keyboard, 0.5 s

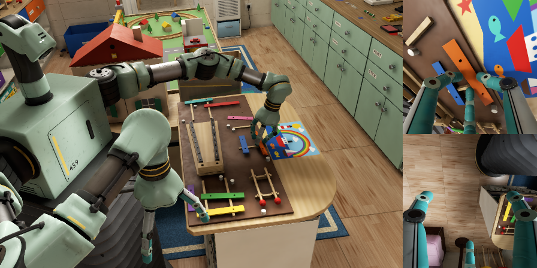R -116 565 465, 0 100 0, 35 0 93, 142, tips 0 -82 147, 71 41 147, -71 41 147. L 168 833 1081, -29 96 -3, 95 29 12, 30, tips 0 23 147, 20 -12 147, -20 -11 147. Base. Camera 863, -4 59 81, 100 7 0

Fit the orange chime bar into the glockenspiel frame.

L> d2 r2 j4 x12 thumb 0 2 0 index -5 3 0 middle 6 3 0
